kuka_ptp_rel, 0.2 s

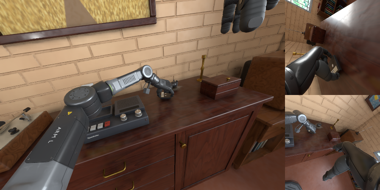R joints 162 8 -79 68 -78 109 -116, 438 16 348, 0 0 -100, 100 0 0, 96, tips 15 -12 123, 21 106 124, 4 106 125, -13 107 122, -28 104 102. L joints -55 146 72 56 126 -53 -67, 755 233 25, 41 14 -90, -31 95 0, 39, tips 14 -9 124, 15 -83 125, 6 -44 66, -9 -40 58, -21 -40 53. Torso joints 110. Camera 229 50 341, 73 50 -46, 49 -86 -15

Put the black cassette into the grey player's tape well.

L: PTP_REL {A1 5.46, A2 -2.37, A3 -3.22, A4 5.19, A5 -3.04, A6 0.79, A7 9.43}
L: GRIP(24.4)
